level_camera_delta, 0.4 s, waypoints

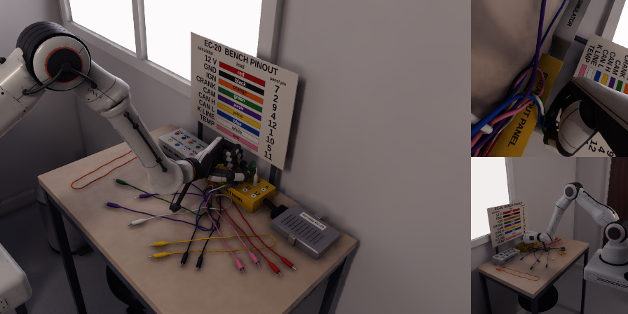R 88 706 948, 96 26 8, -8 0 100, 0, tips 19 55 155, 26 78 159, 9 64 89, -15 61 79, -32 60 72. Base. Camera 778, 4 57 82, 100 -6 0

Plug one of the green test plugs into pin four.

R498502500500500500500t510527484i507473481m500500500r501500500l500500499 B500500500
